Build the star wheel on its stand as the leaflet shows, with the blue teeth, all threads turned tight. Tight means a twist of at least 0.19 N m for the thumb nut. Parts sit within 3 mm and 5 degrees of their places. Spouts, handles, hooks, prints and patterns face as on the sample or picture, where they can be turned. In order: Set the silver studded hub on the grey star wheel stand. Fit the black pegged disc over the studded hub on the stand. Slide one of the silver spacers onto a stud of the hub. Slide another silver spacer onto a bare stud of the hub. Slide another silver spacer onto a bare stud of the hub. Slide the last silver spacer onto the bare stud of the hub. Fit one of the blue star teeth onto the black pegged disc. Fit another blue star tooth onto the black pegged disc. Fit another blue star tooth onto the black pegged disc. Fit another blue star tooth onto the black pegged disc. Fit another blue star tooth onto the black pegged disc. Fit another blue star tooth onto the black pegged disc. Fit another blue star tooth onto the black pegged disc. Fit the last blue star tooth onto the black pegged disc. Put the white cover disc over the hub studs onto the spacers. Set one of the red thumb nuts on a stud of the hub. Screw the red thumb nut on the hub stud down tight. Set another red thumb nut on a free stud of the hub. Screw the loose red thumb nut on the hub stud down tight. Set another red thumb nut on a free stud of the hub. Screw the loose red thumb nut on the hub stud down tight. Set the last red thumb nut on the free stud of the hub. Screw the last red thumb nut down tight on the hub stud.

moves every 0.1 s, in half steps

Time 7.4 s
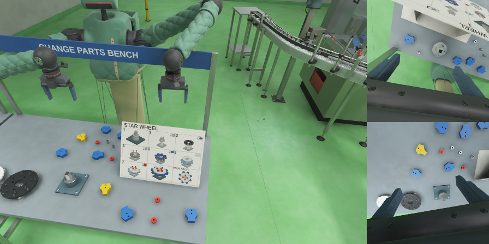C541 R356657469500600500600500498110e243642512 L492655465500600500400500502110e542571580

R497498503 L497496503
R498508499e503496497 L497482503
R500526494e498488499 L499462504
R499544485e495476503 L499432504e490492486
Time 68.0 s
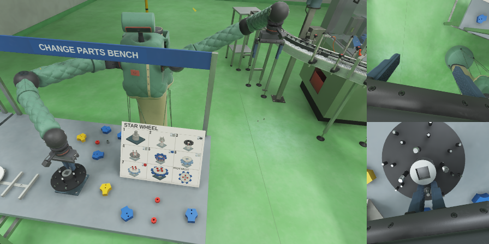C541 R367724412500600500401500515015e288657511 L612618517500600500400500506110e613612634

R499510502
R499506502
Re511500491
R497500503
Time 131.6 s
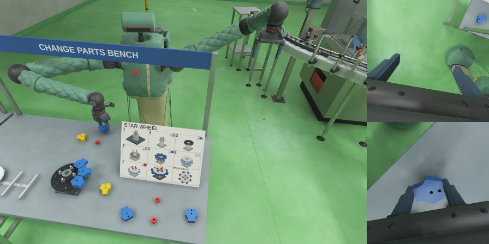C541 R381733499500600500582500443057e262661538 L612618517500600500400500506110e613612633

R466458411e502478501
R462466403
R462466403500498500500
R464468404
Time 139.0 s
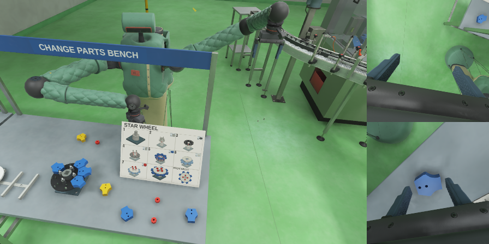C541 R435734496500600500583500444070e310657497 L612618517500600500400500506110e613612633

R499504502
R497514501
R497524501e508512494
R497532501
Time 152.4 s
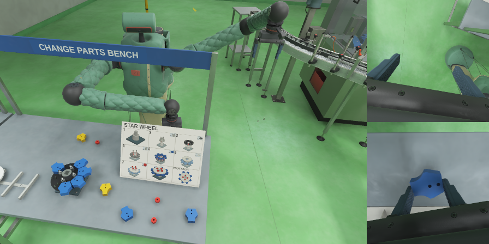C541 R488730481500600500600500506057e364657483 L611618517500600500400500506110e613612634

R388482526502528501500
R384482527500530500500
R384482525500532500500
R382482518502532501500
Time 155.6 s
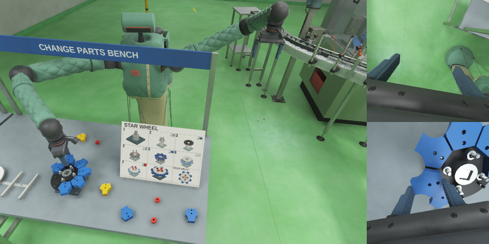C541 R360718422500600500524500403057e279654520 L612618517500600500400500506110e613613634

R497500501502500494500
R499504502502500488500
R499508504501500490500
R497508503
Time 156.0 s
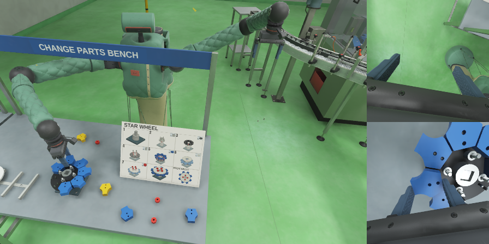C541 R360720422506600501524500403057e278656521 L611618517500600500400500506110e613613633

R499508502
R499508502
R499510502
R497510501
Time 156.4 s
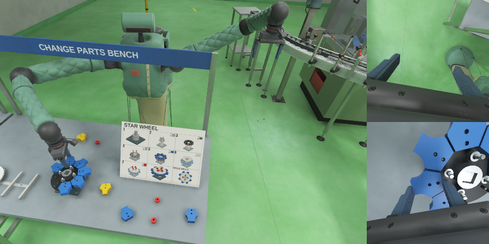C541 R360723422506600501524500403057e278657521 L612618517500600500400500506110e613613634

R497506501
hold
hold
R499500504500500500513
hold
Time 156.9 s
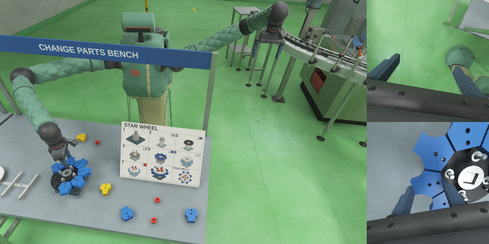C541 R360723422506600501524500403057e278657520 L612618517500600500400500506110e613613633

hold
hold
R497494501
R497480501e508488494
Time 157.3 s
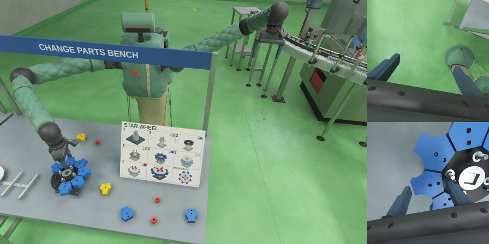C541 R360724422506600501524500403070e278657521 L612618517500600500400500506110e613613634

R499464502
R499446502
R499440504
R497454501
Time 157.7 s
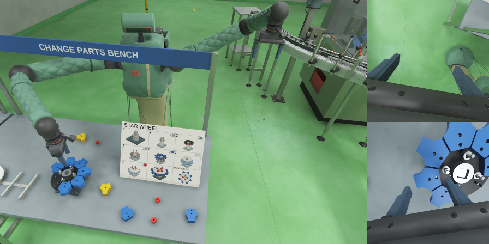C541 R360716422506600501524500403070e278653521 L612618517500600500400500506110e613613634

R497482501
hold
hold
hold
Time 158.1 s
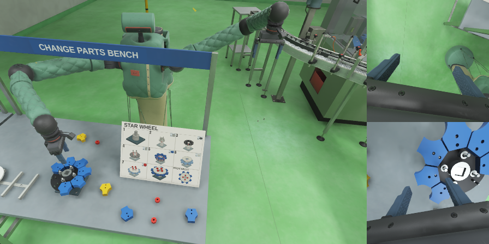C541 R360712422506600501524500403070e278652521 L611618517500600500400500506110e613613633

B504504503
R499496504 B510511508
B518520514
B525528520
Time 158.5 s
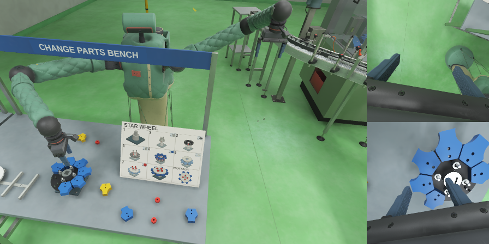C541 R368711417506600501526499404070e285652513 L617617517500600500400500503110e617613633

B531535525
B535538528
B537540529
B536540529
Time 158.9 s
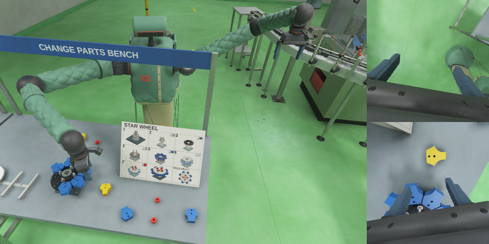C541 R397712399505600502533500406070e310652487 L639619516500600500400500496110e632613633

B534540529
B531535526
B526529521
B518520515
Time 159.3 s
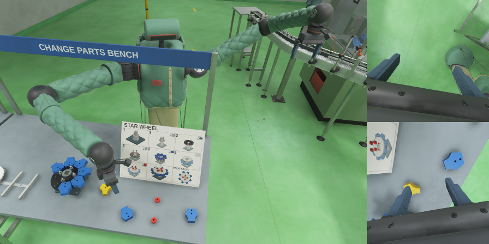C541 R431712383505600502540500408070e334652465 L663618519500600500401500489110e645613634

B511512509
hold
hold
hold
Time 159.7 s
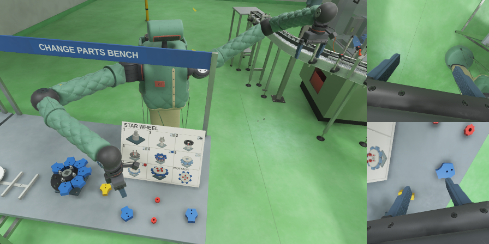C541 R439712379505600502542500409070e339652461 L668618520500600500401500486110e647612635

hold
hold
hold
hold
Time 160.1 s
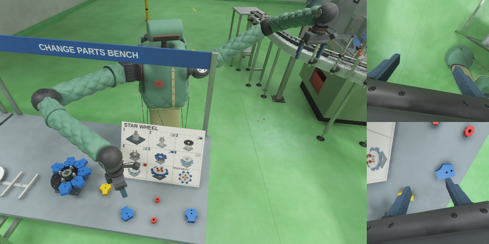C541 R440712379505600502542500409070e341652460 L669618519500600500401500486110e648613634

hold
hold
hold
R518502497500502500500
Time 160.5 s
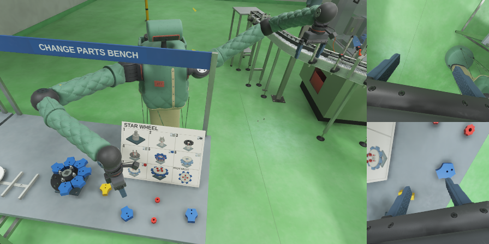C541 R439712379505600502542500409070e340652460 L668618520500600500401500487110e648613634

R540506494501506498500
R566512490501510498500
R585516486501512496500
R598518484501516496500
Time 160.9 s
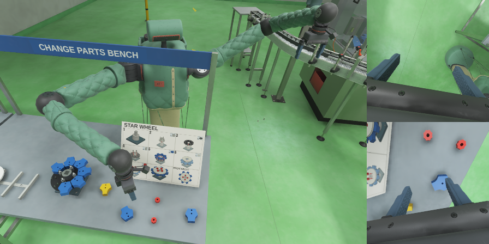C541 R450714377506600502538500407070e350653454 L669618519500600500401500486110e648613634

R598518484501518496500e585510458
R596518483501520496500e589512460
R599518482500520494500e590514462
R599518482500520494500
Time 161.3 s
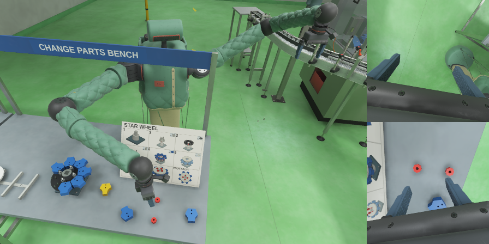C541 R474719372510599503523500403070e366655447 L669618519500600500401500487110e648612634

R599518482500522494500
R598518484500522494500
R598520484499520496500
R598520484499518496500
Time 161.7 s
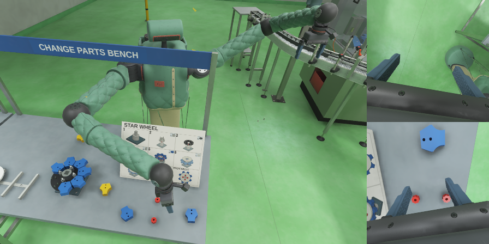C541 R495724368514599502508501400070e384659441 L669618519500600500401500486110e648612635

R596522483499516496500
R583530485497514495500e591524486
R564534490497510495500
R535530495499506497500
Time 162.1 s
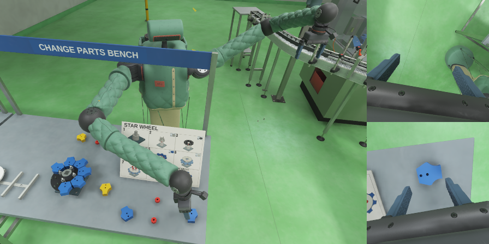C541 R514730365517599500497500400070e401662438 L669618519500600500401500487110e647612635

R509522499
R497510501
hold
hold
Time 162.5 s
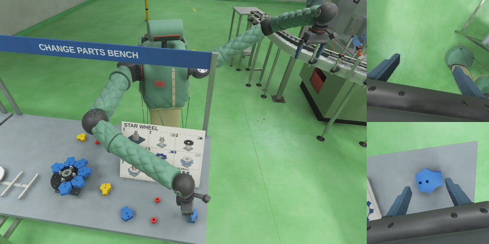C541 R515734364517599499496500400070e402664438 L668618519500600500401500486110e647612635

hold
R497506497500502500500
R496518494500504500500
R497530497
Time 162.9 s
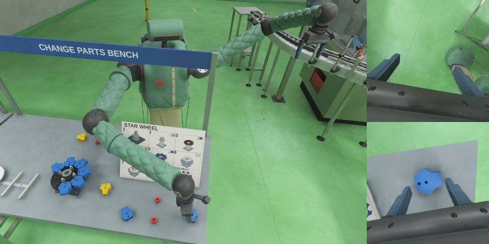C541 R515735364517599499495500400070e403666438 L669618520500600500401500486110e647612635

R498532499
R497520501
R497504501
hold
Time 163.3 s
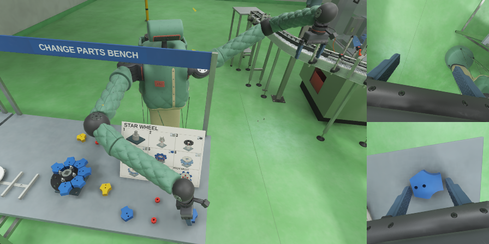C541 R515741363517599499495500400070e403668438 L668618519500600500401500486110e647612635

hold
hold
hold
R497498501500500500460
R497496501500500500460
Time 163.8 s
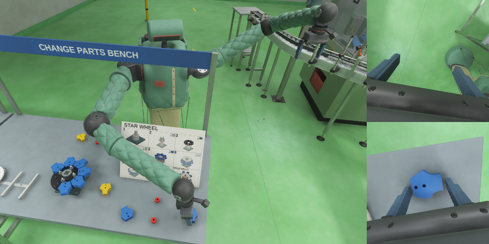C541 R515741363517599499495500400070e403668438 L668618519500600500401500486110e647612635

R499496504501500498460
R499496504499500497490
R497490501498500499490
R497476501500500500490
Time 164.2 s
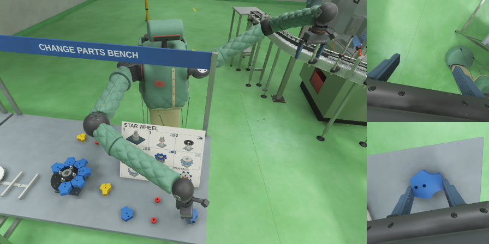C541 R515741363518598499495500400057e403668438 L668618519500600500401500486110e647612635

R479462506500502500500
R444456511500504500500
R411458515500506500500
R391464517500506500500
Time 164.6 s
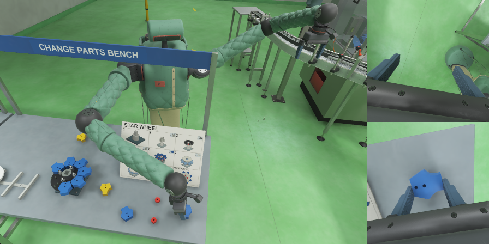C541 R505733365517598498492499400057e392663439 L669618519500600500401500487110e647612635

R388474520502508501500e414486518
R386478520502510501500e413488522
R391480519500510500500e416492525
R386480520500510500500e415492529
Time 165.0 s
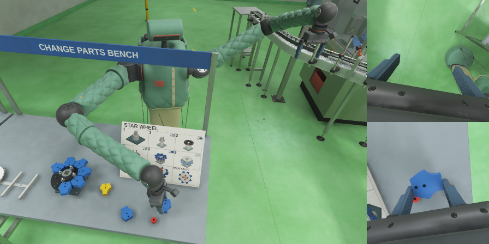C541 R482728369517598497485499401057e370660445 L668618520500600500401500486110e648612635

R388480520503510499500e418494532
R388478520502510501500
R384480519500510500500
R386480520500510500500
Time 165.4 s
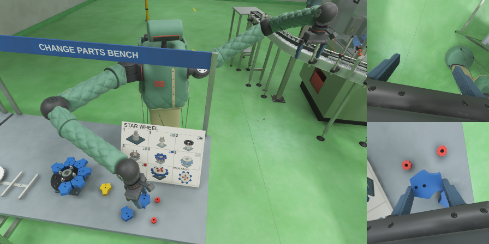C541 R458725373517598496478500402057e350658454 L668618519500600500401500486110e648613635

R388480520500512500500
R391480519500512500500e431496545
R389480518500512500500e434494546
R388480520502512501500e436498548
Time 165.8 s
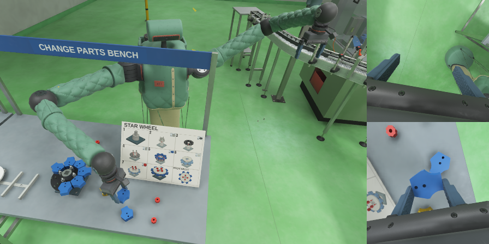C541 R438721376517598494471500404057e332656465 L668618519500600500401500486110e648613634

R386482521502512501500e437504551
R386480520500512500500e438500555
R384480519500512500500e439502558
R388478520500510500500e446502554
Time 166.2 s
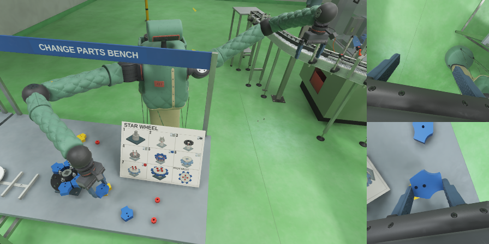C541 R411717380516598493461500408057e317656479 L668618519500600500401500487110e648613634

R391480519500510500500
R389480518500510500500
R389480518500510500500
R388482520500510500500
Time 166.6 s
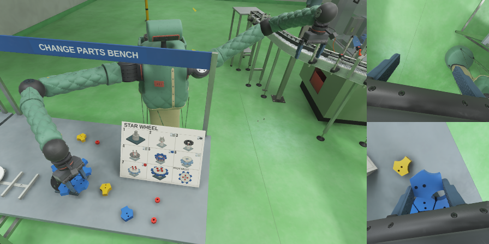C541 R388713384516598492455500411057e306658492 L668618520500600500401500486110e648613634

R386482520500510500500e461504555
R388484520502508501500e467502550
R393492519502506501500e469506549
R404504517500506500500
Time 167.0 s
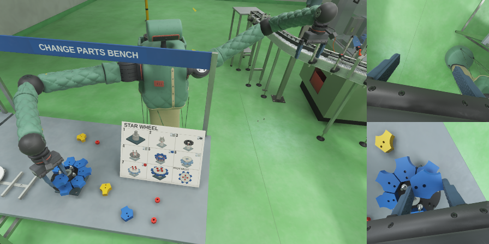C541 R364711388516598491449501414057e297659505 L668618520500600500401500486110e648613634

R431514511
R468520506499502502500
R493518502
hold
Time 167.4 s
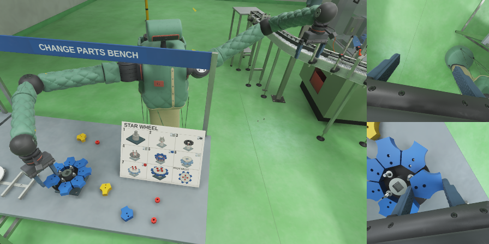C541 R355715390515598491448500415057e294661509 L668618519500600500401500486110e648613634

hold
hold
hold
hold
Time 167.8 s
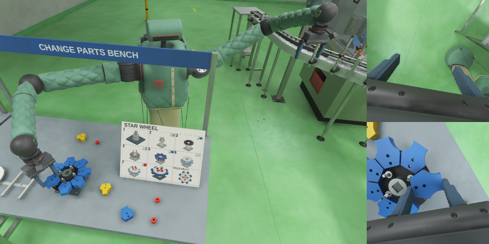C541 R355715390515598491448500415057e294662510 L668618519500600500401500487110e648613634

hold
R502498501
hold
hold
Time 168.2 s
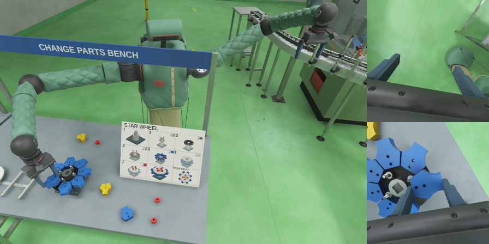C541 R356715389515598491448500415057e294662509 L668618519500600500401500486110e648613634

hold
R497498501
R496500499
R495504496
R495506496500498500500
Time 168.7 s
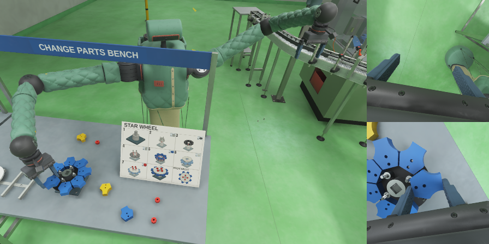C541 R355716389515598491448500415057e294662509 L668618519500600500401500486110e648613634

R496508499
R497508501
R499508502
R499508502
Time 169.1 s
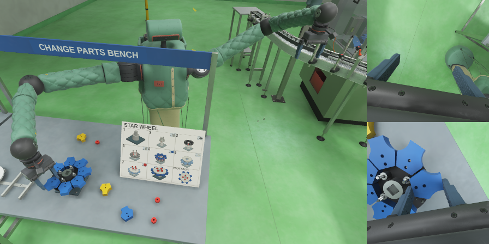C541 R355719388515599491448500414057e295662509 L668618519500600500401500486110e648613634

R499508502
R499508502
R499510502
R499510502
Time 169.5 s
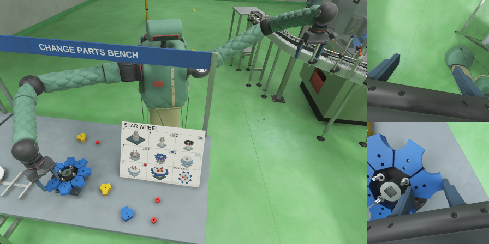C541 R355721388515599491448500414057e295663509 L668618519500600500401500486110e648613634

R499508502
R499508504
R499508504
R499510502
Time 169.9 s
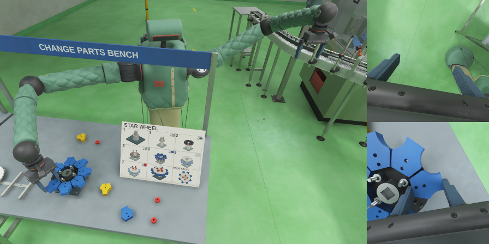C541 R355723388515598491448500414057e294664509 L668618519500600500401500486110e648613634

R499506502
hold
R499500502
hold
R499498502
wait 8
R499498502500500500513
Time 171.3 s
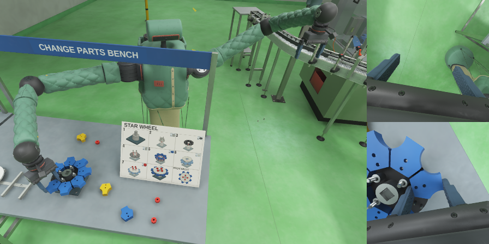C541 R355724388515599491448500414057e294664509 L668618519500600500401500486110e648613634

hold
hold
hold
R499492502
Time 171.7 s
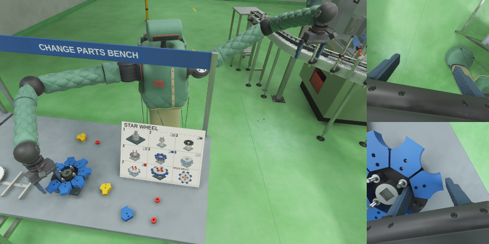C541 R355724388515599491448500414070e295664508 L668618519500600500401500486110e648613634

R499480502
R499466502
R499450502
R509446499500506500500
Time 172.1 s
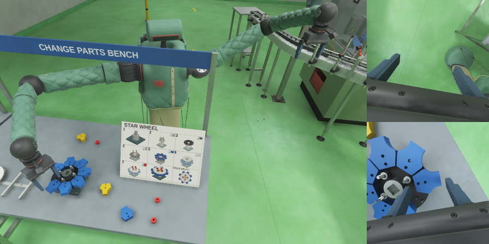C541 R355718388515599491448500414070e294663509 L668618519500600500401500486110e648613634

R539462490502520501500
R572480479503536503500
R591498473503550503500e543480432
R595510472503558503500
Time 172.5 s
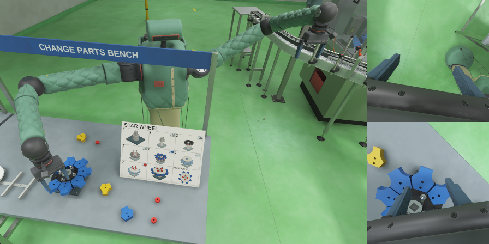C541 R370714383510599490426501433070e300660500 L668618519500600500401500486110e648613634

R595514474503564503500
R592516476505566504500
R592516476506570502500
R592516477504572501500e567486425
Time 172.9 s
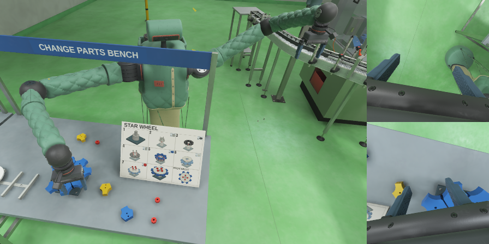C541 R390718378503600491403500477070e310657486 L668618519500600500401500487110e648613634

R590518477504574501500e570488426
R588516476506572500500e574492428
R590516477507572498500e578496429
R594516476505572497500
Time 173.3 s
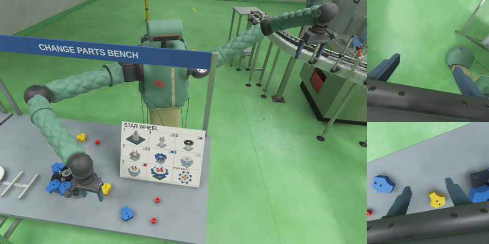C541 R410722372499600495404500529070e325655471 L669618519500600500401500486110e648613634

R592518477505570497500
R594518478505568497500
R594520476503564497500
R592524476503556497500
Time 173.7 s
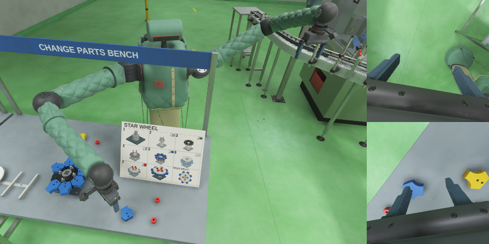C541 R428726367499600499426500567070e341656459 L669618519500600500401500486110e648613634

R578532479503546497500e576514455
R557534485501534498500
R530528493499520497500
R506520500
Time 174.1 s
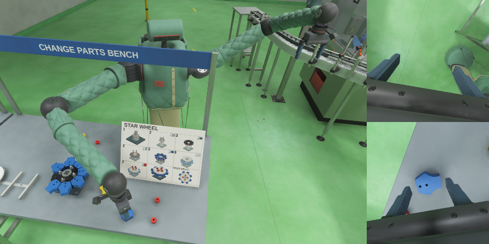C541 R441733364500600500445500584070e352658453 L669618519500600500401500487110e648612635

hold
R497500503
hold
hold
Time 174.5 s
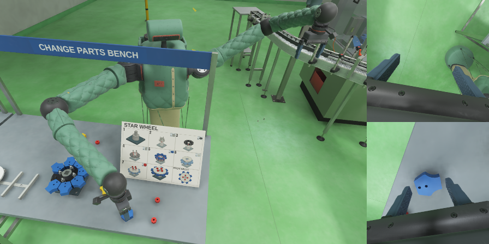C541 R441734364500600500445500584070e352659453 L668618520500600500401500486110e648612635

hold
hold
R495498503
R493498502
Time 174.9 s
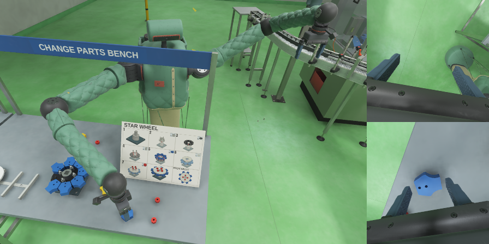C541 R441734364500600500445500584070e352659453 L668618519500600500401500486110e648612635

hold
hold
hold
R501508503500498500500
R502518501
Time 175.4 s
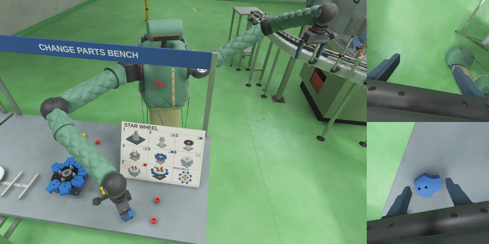C541 R441735364500600500445500584070e352659453 L669618519500600500401500486110e648612635

R502530501
R499530502
R497522503
hold
